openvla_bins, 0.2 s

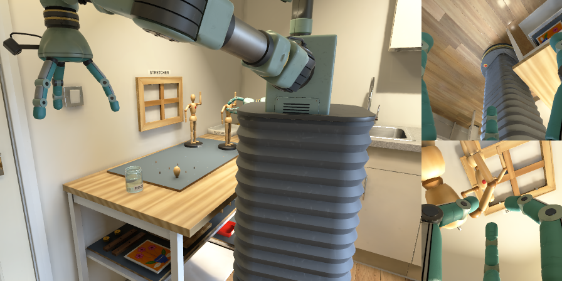R 114 -190 1590, -92 7 39, -35 -60 -72, 37, tips 0 -27 146, 23 13 146, -23 13 147. L -284 -69 557, 0 97 24, -73 -16 66, 142, tips 0 82 147, 71 -41 147, -71 -41 147. Base. Camera 475, 0 -97 -24

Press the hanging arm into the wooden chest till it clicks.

131 117 126 88 107 94 67 128 128 128 128 128 128 128 128 128 128 128 128 128 128 128 255 128 128 128 128 128 128 128 128 128 128 128 128
